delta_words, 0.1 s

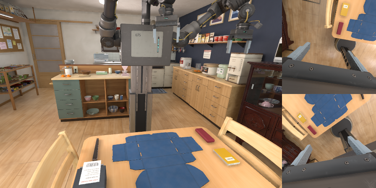R 137 -38 832, 6 100 3, -98 6 20, 110. L 583 11 897, 0 100 0, -99 0 -14, 110. Base. Camera 1290, 1 31 95, 100 -2 0

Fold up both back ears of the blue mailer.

R right 6 down 6 near 16 tipaway 2 cw 14 tipright 2 L right 0 B500500500
